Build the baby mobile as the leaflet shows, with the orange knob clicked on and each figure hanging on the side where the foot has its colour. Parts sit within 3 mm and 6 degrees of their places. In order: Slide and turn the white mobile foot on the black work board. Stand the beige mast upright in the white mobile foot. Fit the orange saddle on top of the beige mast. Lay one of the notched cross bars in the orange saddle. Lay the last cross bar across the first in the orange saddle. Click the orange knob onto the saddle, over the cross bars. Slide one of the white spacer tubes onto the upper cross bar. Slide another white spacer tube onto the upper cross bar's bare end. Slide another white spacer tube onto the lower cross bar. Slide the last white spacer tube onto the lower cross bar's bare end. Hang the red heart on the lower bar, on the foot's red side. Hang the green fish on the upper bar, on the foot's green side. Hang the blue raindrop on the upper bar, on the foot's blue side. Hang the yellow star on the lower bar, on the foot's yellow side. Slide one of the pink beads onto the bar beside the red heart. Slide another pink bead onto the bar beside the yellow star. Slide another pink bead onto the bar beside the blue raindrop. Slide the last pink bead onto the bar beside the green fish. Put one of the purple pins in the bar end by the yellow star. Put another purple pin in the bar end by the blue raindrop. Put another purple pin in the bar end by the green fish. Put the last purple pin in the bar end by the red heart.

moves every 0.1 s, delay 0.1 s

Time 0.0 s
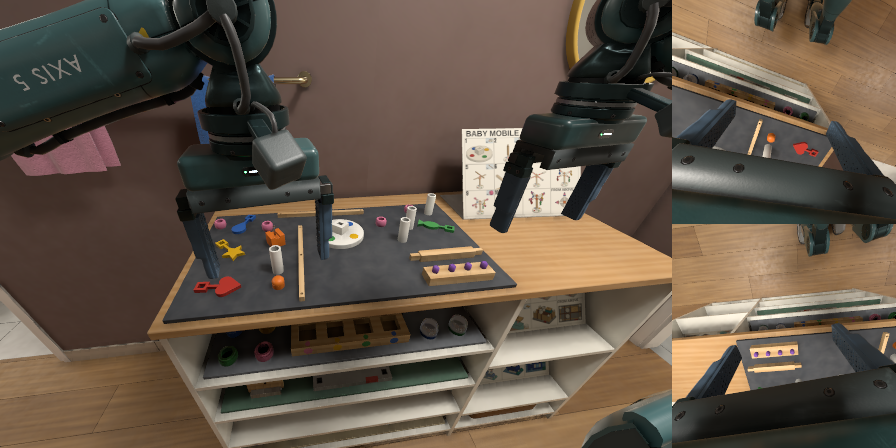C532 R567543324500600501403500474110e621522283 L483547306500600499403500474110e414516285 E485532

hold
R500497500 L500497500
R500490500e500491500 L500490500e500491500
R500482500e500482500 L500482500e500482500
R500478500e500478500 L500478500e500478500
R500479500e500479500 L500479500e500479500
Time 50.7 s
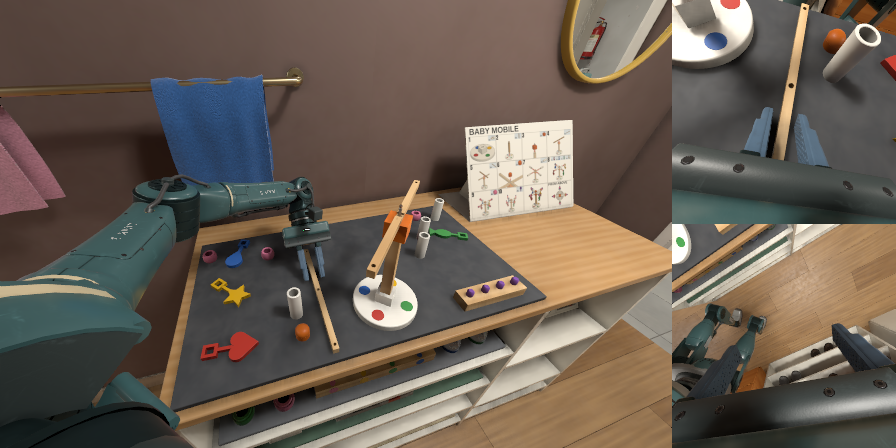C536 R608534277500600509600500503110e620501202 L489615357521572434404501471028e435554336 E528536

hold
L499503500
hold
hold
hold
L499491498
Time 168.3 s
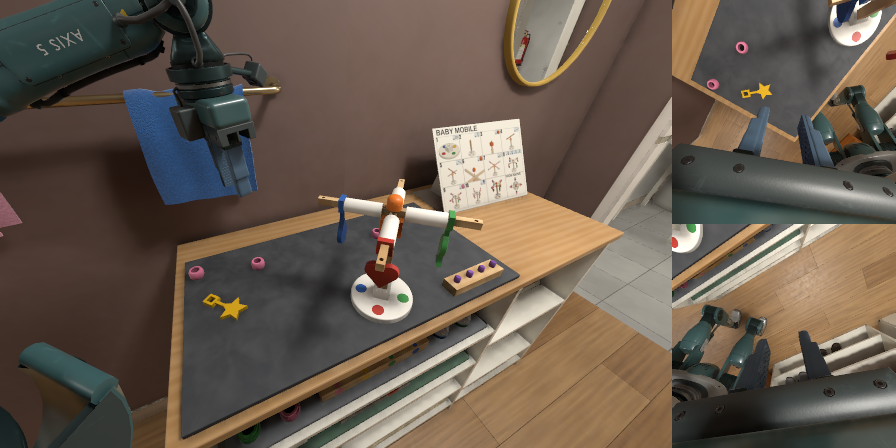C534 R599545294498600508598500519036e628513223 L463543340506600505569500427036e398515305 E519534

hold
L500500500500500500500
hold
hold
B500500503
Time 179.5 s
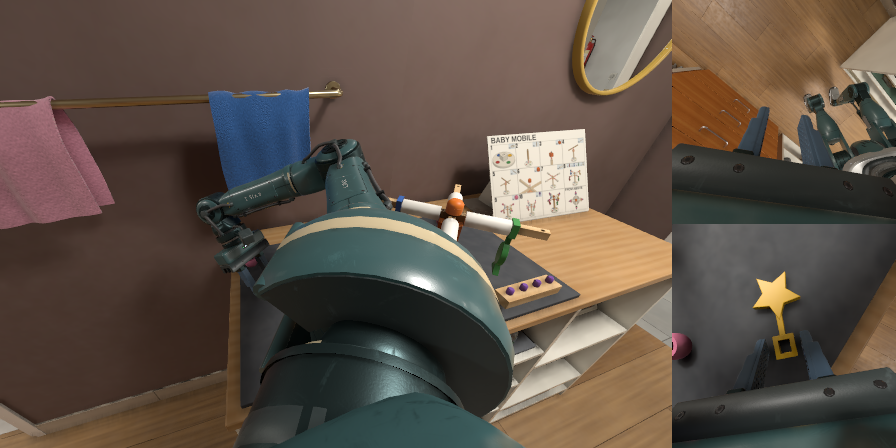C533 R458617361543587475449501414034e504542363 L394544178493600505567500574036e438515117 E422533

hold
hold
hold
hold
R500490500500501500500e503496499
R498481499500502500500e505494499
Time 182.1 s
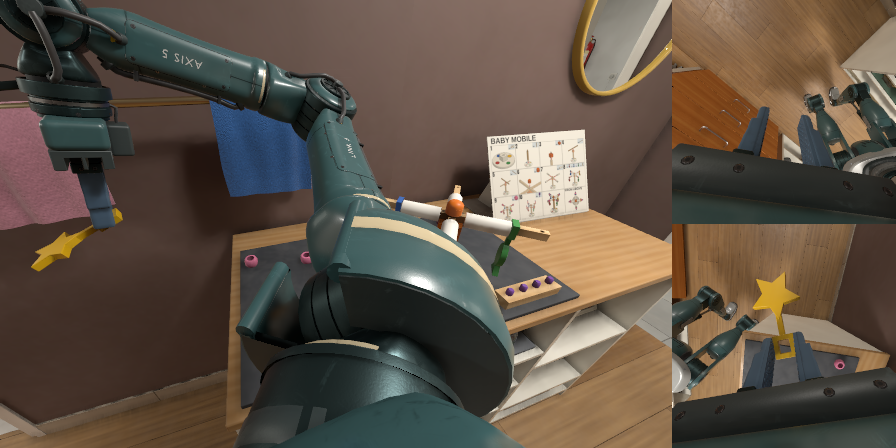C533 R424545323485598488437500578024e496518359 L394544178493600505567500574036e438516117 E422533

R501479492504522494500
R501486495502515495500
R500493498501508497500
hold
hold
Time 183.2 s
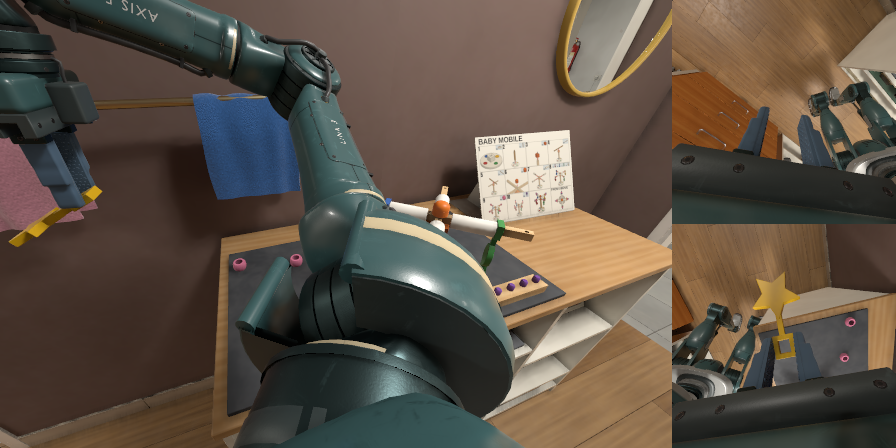C533 R424535319492600498469499595024e490509354 L394545178494600506567500574036e439516117 E422533

B459472450
B460472452
B464475456
B472480464
B481486475
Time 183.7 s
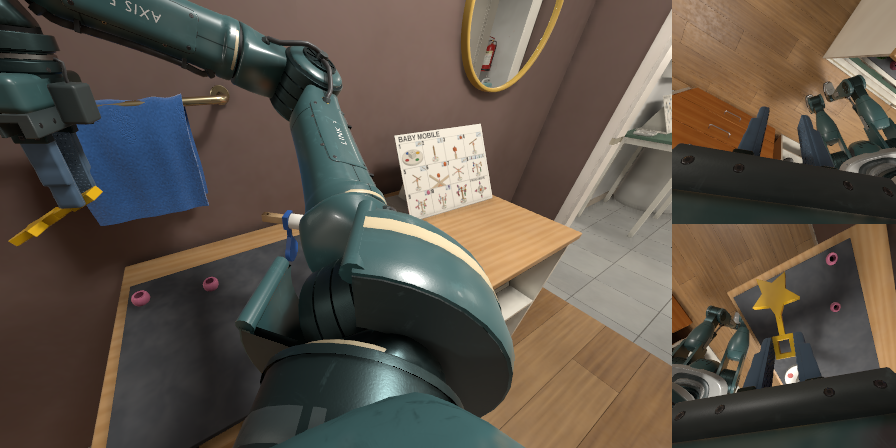C534 R424535319491600497470500595024e490509353 L394544178493600505567500574036e438516116 E422533

B491493488
B497496494
B495493490
B488485480
B482478471
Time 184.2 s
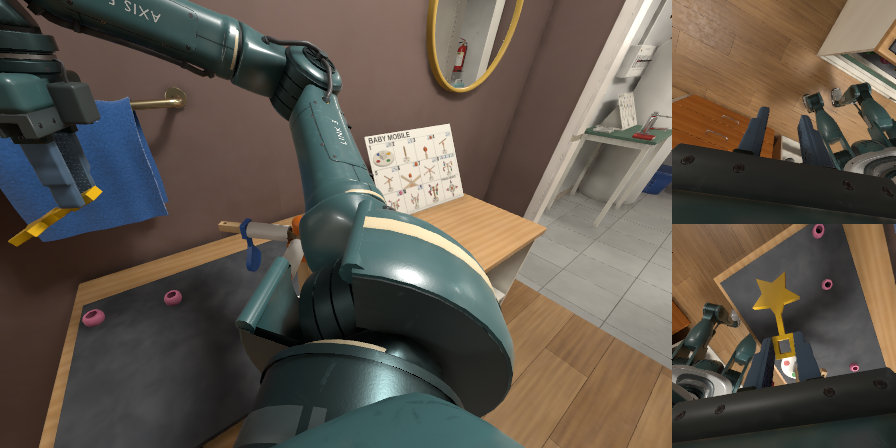C533 R424535319492600498470500595024e491509355 L394545178494600506567500574036e439516118 E422533

B478472465
B476469461
B474468459
B474469459
B477472463
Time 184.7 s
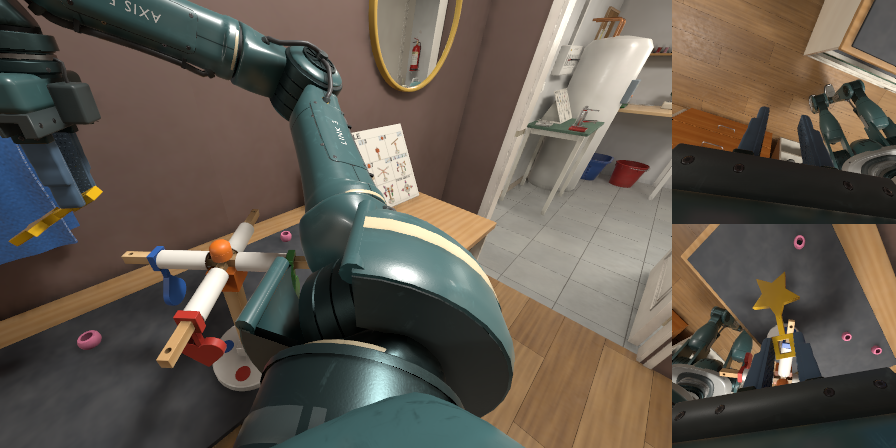C533 R424535319492600497470500595024e490509354 L394545178494600505567500574036e439516117 E422533

B480475467
B484480474
B490487483
B495494492
hold
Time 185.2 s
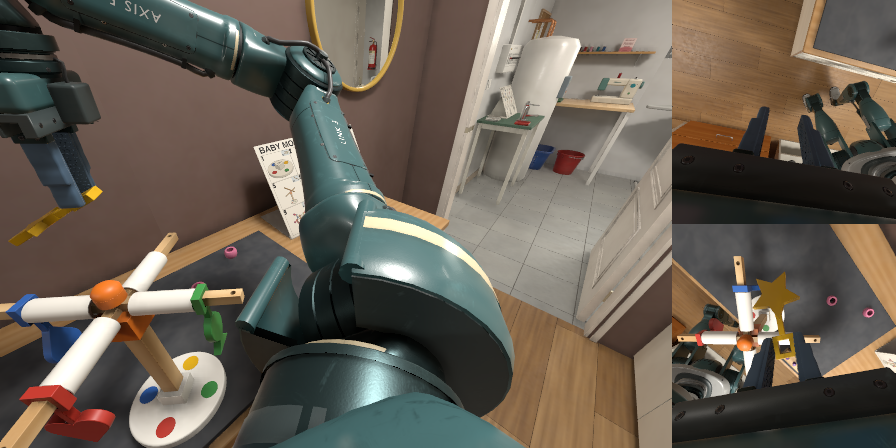C534 R424535319491600497470500595024e489509353 L394544178493600505567501574036e438516116 E422533

hold
R500500500
hold
hold
hold
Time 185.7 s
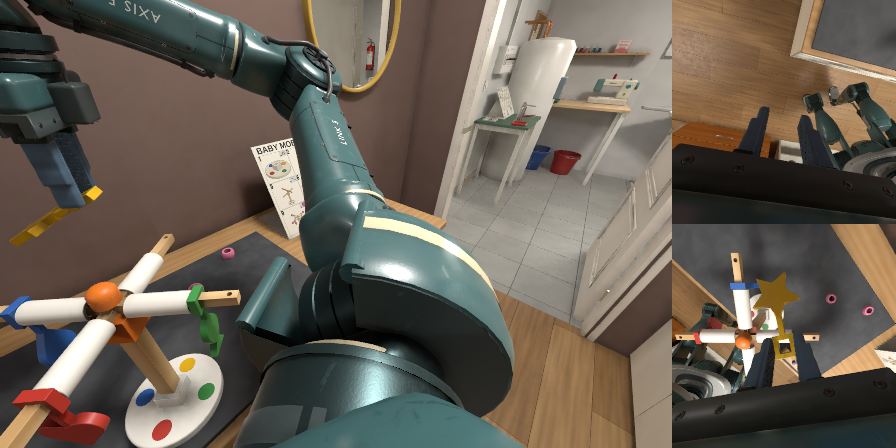C533 R424535319492600497470500595024e490509354 L394544178493600505567500574036e438516117 E422533

hold
E512502
E537506
E571511
E600516
E616518
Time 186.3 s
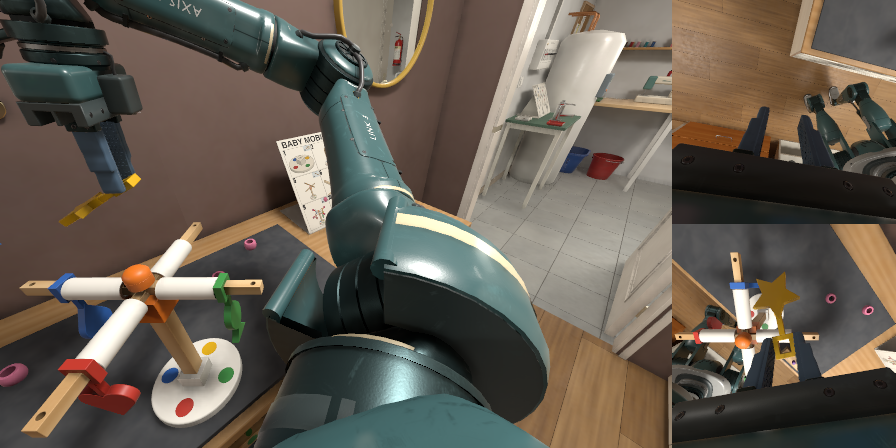C535 R437534329491600499482500598024e506509354 L388544192494600506576500565036e424515126 E430535

E613517
E592514
E559509
hold
hold
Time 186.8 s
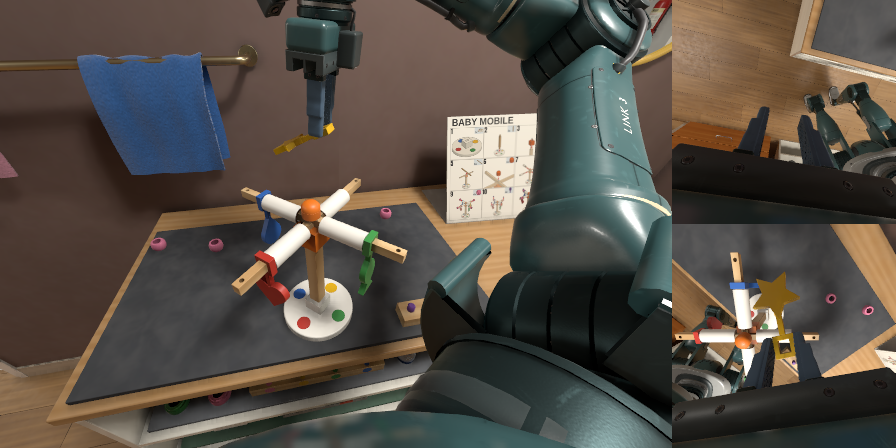C540 R498533348492600503536500593024e570507334 L386542257498600508599500516036e382514181 E461539

hold
hold
hold
hold
R501504497500507500500
R501509495500514500500
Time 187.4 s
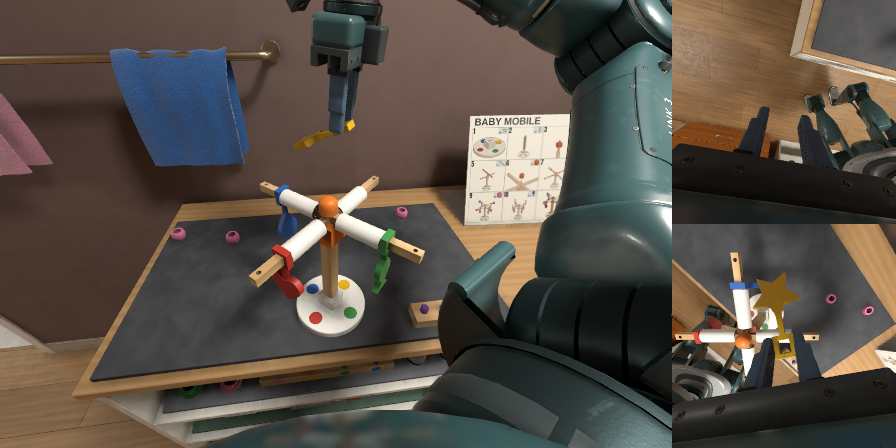C540 R502533348492600504540500592024e574507331 L387542261499600508599500512036e380513186 E463540

R503512495500521500500
R505514496499528499500
R507515499498531497500
R509515503496531496500
R511514508494531496500e502501499
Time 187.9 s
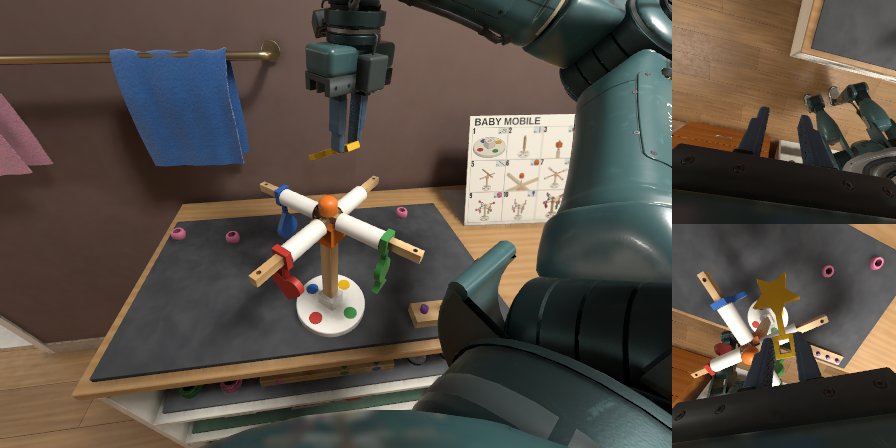C540 R504539346496600505575500567024e577508331 L387542261499600508599500512036e380513186 E463540

R512512511492532496500
R512510513491531496500
R513511515489530497500
R513511517487529499500
R514511519485528500500
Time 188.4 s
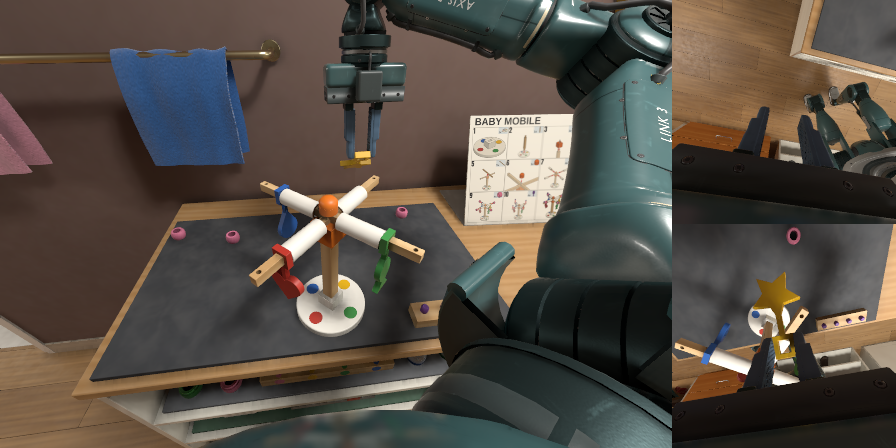C540 R512547354501599486600500507024e578511332 L387542261499600508599500512036e380513186 E463540

R513511519483526501500
R513512519482525503500
R513513518481523506500e506511501
R512515515479522509500e507514501
R511517510479518510500
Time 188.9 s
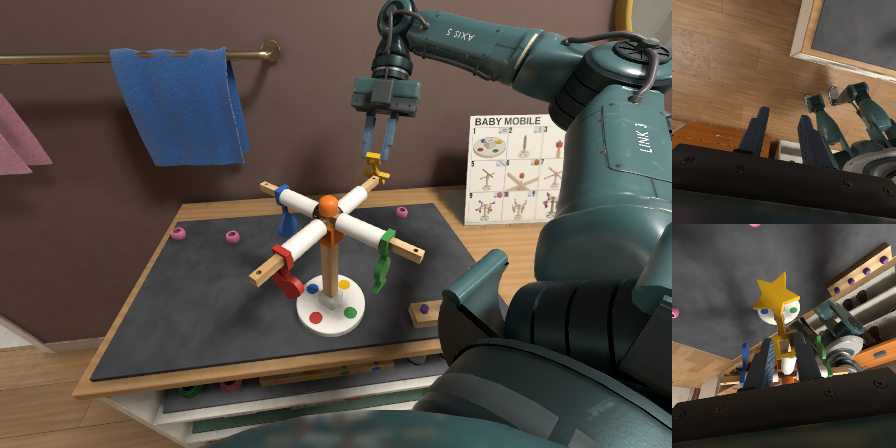C540 R519553363484590459593500463024e580517333 L387542261499600508599500512036e380513186 E463540

R510519505479515512500
R507520497481510513500
R506521491482506512500
R505520487484502511500
R503517486488500509500
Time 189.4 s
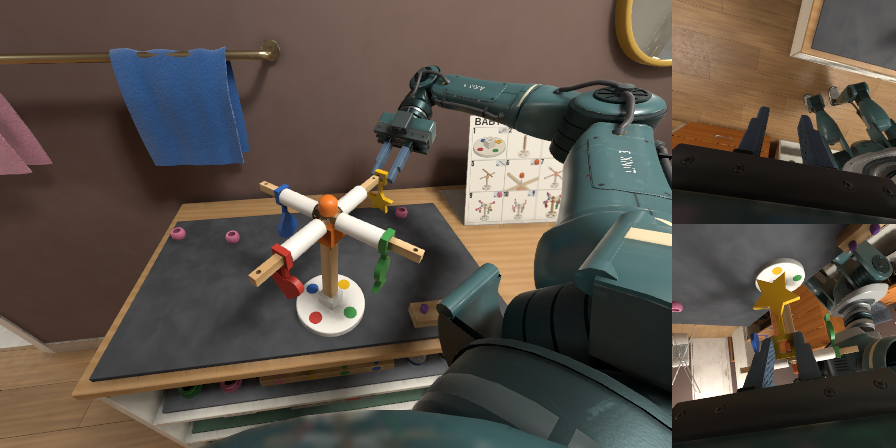C540 R524564363452559435581500441024e585528333 L387542261499600508599500512036e380513186 E463540

R502510491494500505500
R501503497498500501500
hold
hold
R497492500
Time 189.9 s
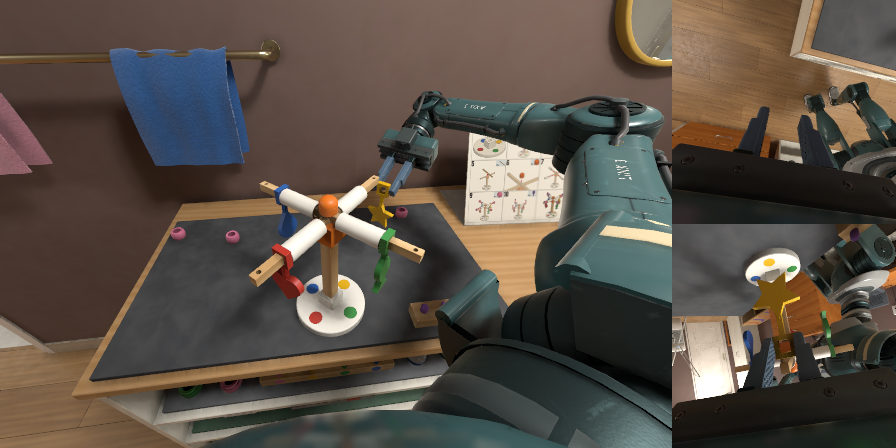C540 R525568360449550430581500441024e587532332 L387542261499600508599500512036e380513186 E463540

R494484500
R493482499
R494485498
R494491496
R494496494
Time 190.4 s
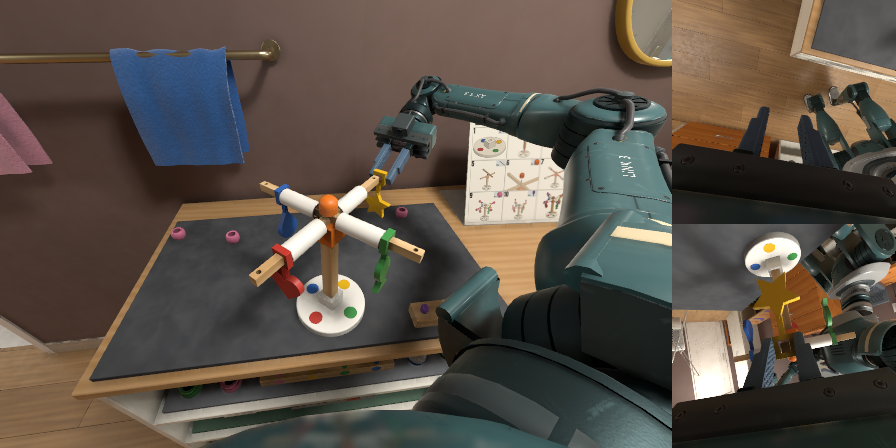C540 R521561359449550430581500441024e586530332 L387542261499600508599500512036e380513186 E463540

R495499493
R496500493
hold
R499500499
hold
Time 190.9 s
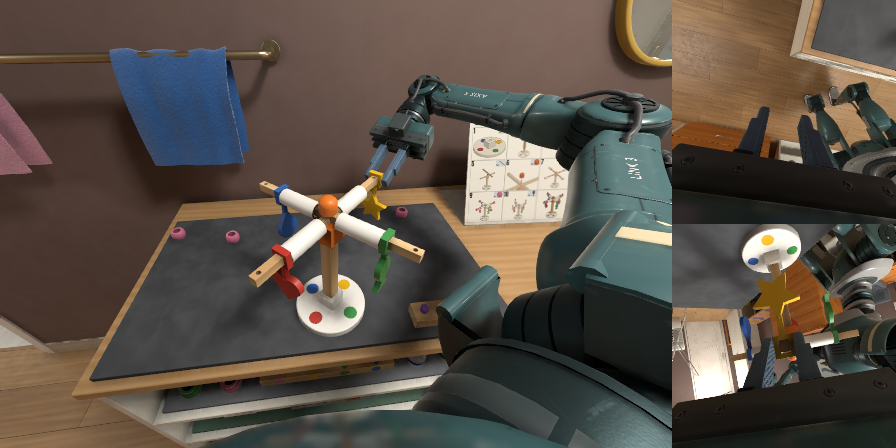C540 R519560356449550430581500441024e588531331 L387542261499600508599500512036e380513186 E463540

hold
R495500494
R490500487
R488500484
R489500485
R491500488
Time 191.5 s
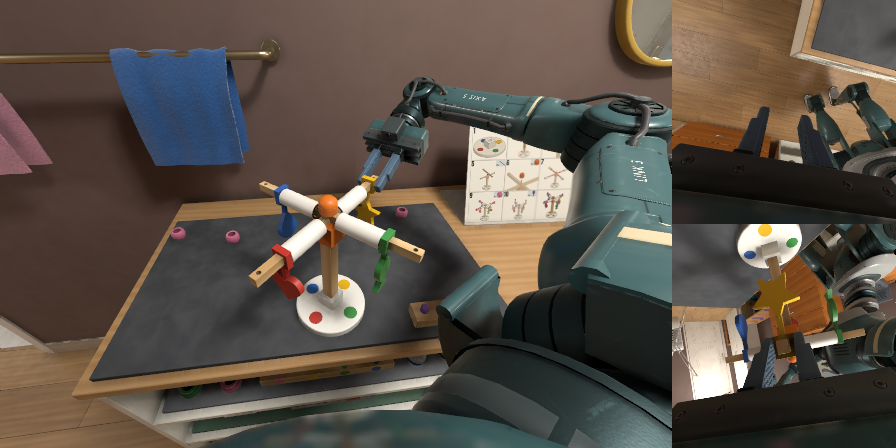C540 R515561351449550430581500441024e589531330 L387542261499600508599500512036e380513186 E463540

R493500490e502496498
R496500495e501497499
hold
hold
hold
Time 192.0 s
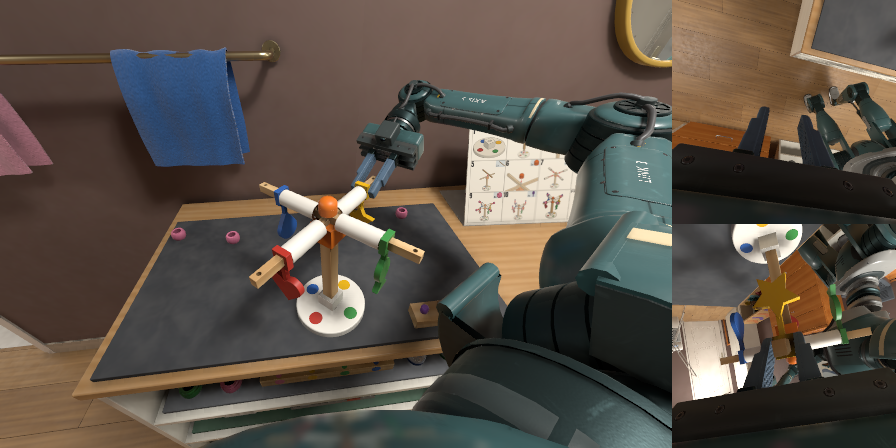C540 R512561348449550430581500441024e590531330 L387542261499600508599500512036e380513186 E463540

R500499499500499500514
R500500499500499500512
R500500500
hold
hold
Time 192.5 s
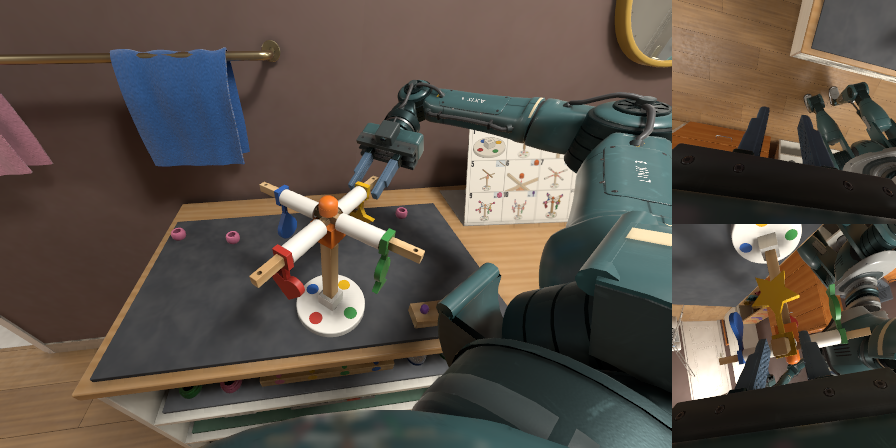C540 R512561347450550430581500442036e590531330 L387542261499600508599500512036e380513186 E463540

hold
R506494509 L505506510502500500500
R512488516 L510513522505500501500
R511485515501499500500 L515521534507500501500
R507484507502497499500 L518526542510500501516
R500484493504494497500 L520529547511500501500
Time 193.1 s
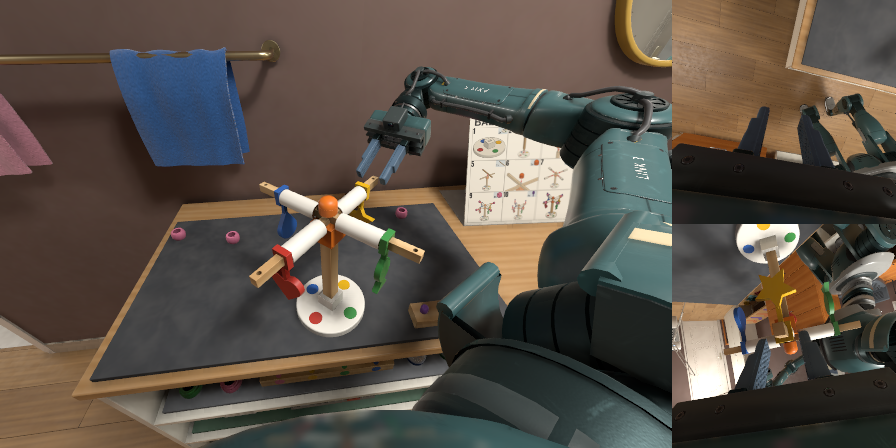C540 R516556353451551429582500443036e588530331 L392549272498599516599500512036e379514190 E463540

R493484479506491496500 L522529548511500501500e499500528
R487481468509487495500 L522529549511500502500
R484477460513483494500e491479501 L522529549512500502500
R483477456517481493500 L522529548512500501500
R482478456520480493500 L521529548512501501500
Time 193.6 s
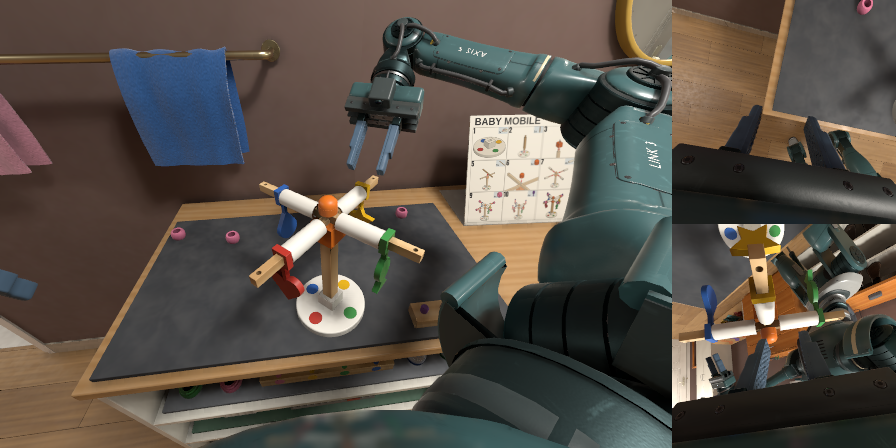C540 R511545337473567431593501464036e586523331 L404565299495593536599501513052e379515207 E463540

R483482462523479495500 L521529549512501501500
R485487469524479496500 L522529549512500501500e508511540
R488492479524478498500 L522528549512500502500e511511541
R491496490523477501500 L521528548512500502500e513515540
R493499501521475503500 L521528548512500501500
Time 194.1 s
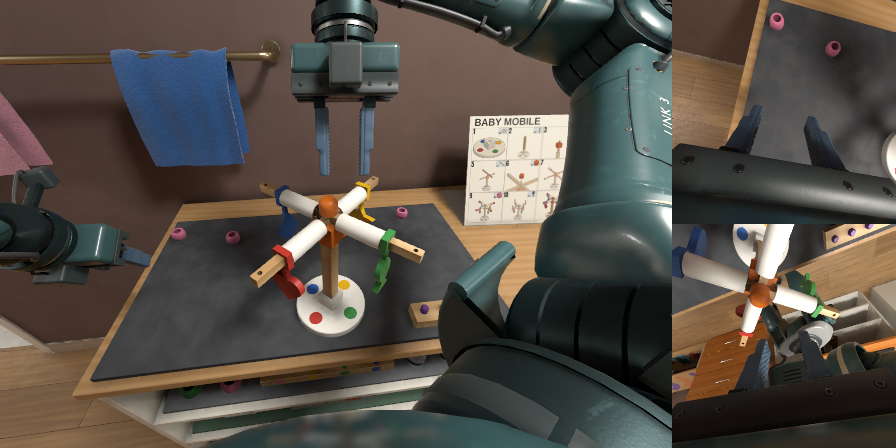C540 R502537321502593464600500505036e574507332 L416581325493584555599500512052e382520229 E463540

R495502509519473504500 L522528549511500501500
R497505517516472506500 L522528549511500502500
R498507524514471507500e505505501 L521528548512500502500
R500508530511469507500e509510502 L521528547512500501500
R501508533508468506500e510514503 L519526543511500501500
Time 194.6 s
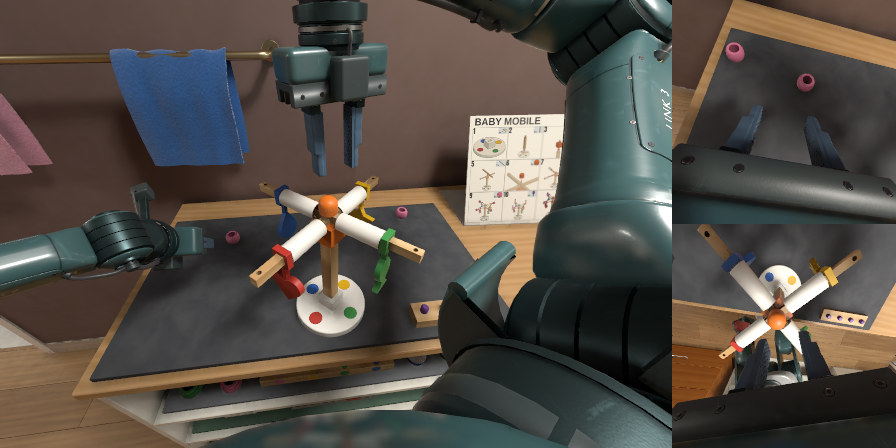C540 R500539329502600498583500555036e571504331 L428597352492570571599500512052e393534250 E463540

R502508536505469506500 L515520534509499502500
R503508536503470505500 L510514524506499502500
R503507529502476503500 L504507513503500501500
R502504521501482502500 L500502504
R501502512501490501500 L499499500501500500500
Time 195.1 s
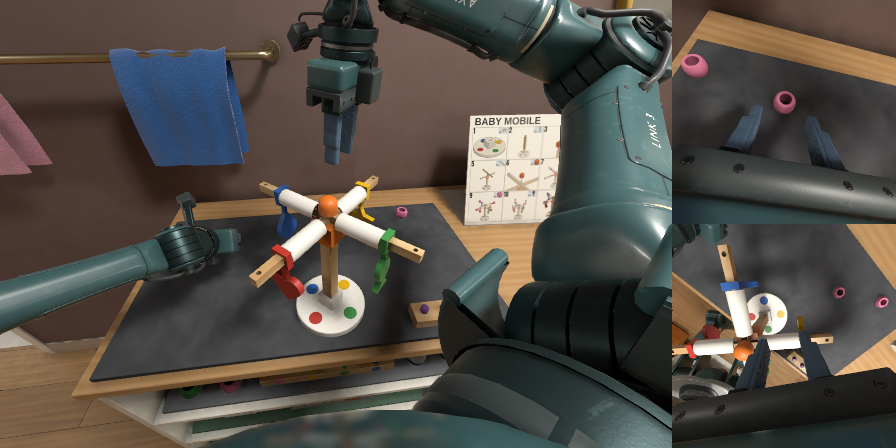C540 R502543347493600503544500590036e576512333 L434605365490562578599500512052e404547260 E463540

hold
hold
hold
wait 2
R499499499 L498500501
hold
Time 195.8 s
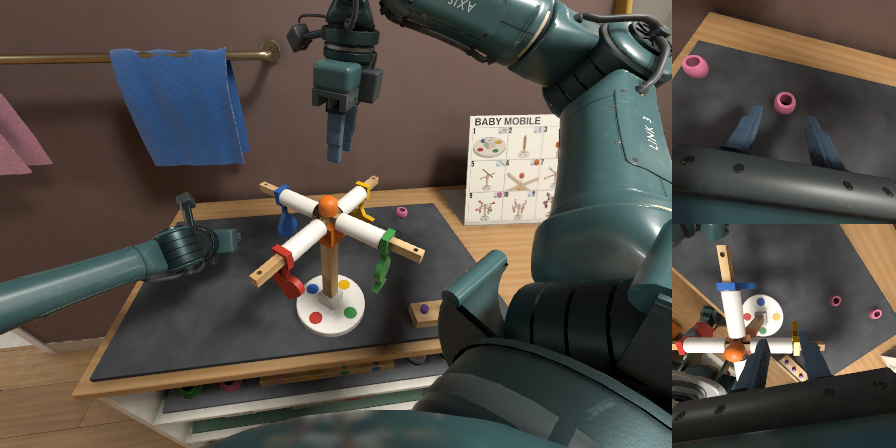C540 R502543349492600504539500592036e576514334 L434605365490562578599500512052e404547260 E463540

hold
hold
L501507507
L501514515500499499500
L501518519e521509514
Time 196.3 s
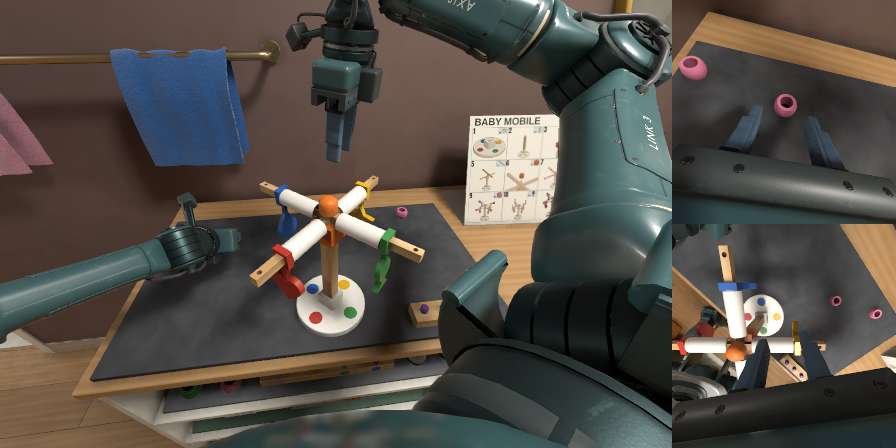C540 R502543348492600504539500592036e576513334 L434606367490562578599500512052e405548261 E463540

L500517520e522509513
L499513517500500499500
L498511513
L499506508
L500502502
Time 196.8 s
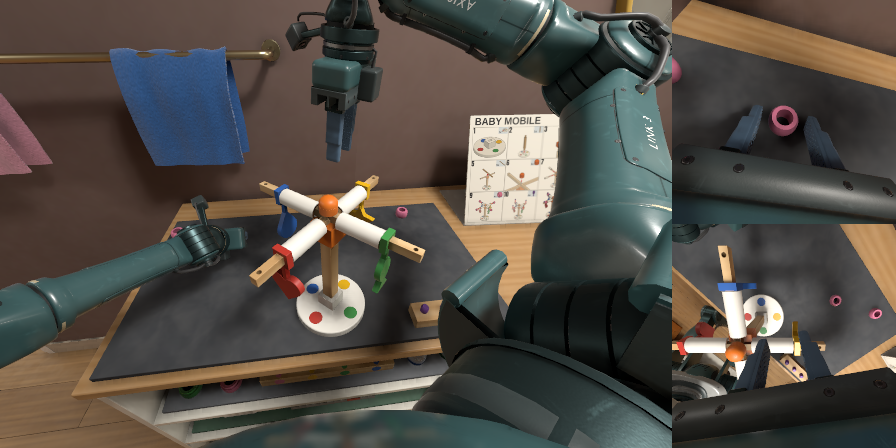C540 R502543348492600504539500592036e576513334 L434614377491562578599498513052e416554267 E463540

hold
hold
L500500500500500500460
L500500500500500500460
L500500500500500500460
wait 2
L500500500500500500460
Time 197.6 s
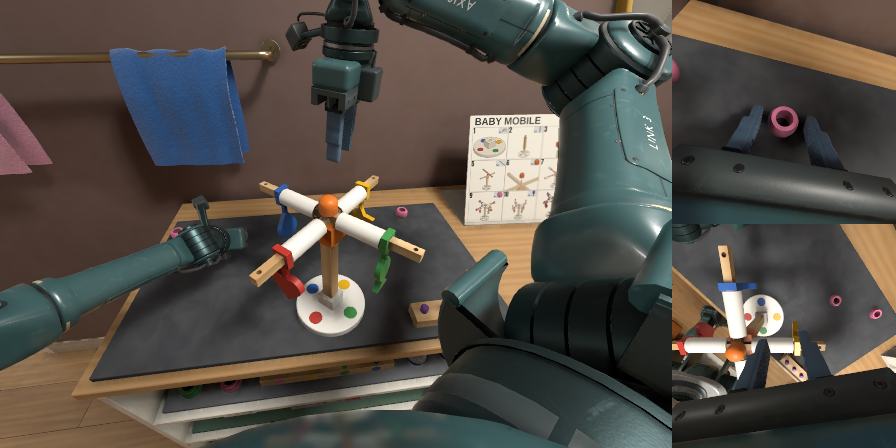C540 R502543348492600504539500592036e576513334 L434614377491562578599498513046e416554267 E463540

L500500500500500500460
hold
hold
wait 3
L501490500499501500500
L502479498499503500500
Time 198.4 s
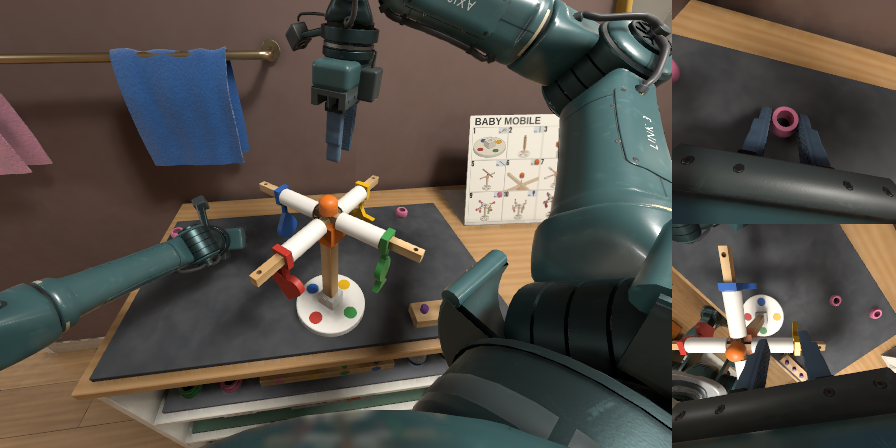C540 R502543348492600504539500592036e576513334 L434614377491562578599498513031e416554267 E463540

L505478494498508500500
L509481489496515500500
L511484484494521500500
L512484480492524501500
L512483477491526502500
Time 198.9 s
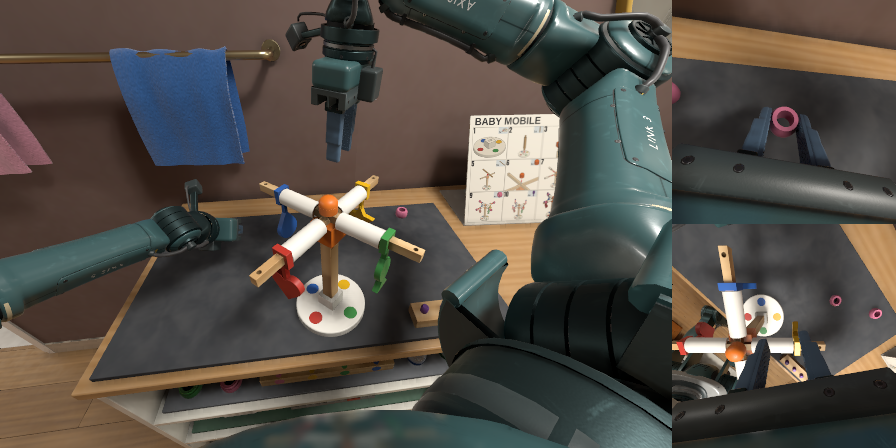C540 R502543348492600504539500592036e576513334 L437604372507566574600499492031e409544264 E463540

L512483474491529503500
L511484471490530504500
L510484468489531505500
L509483466489532507500
L506484465489532509500
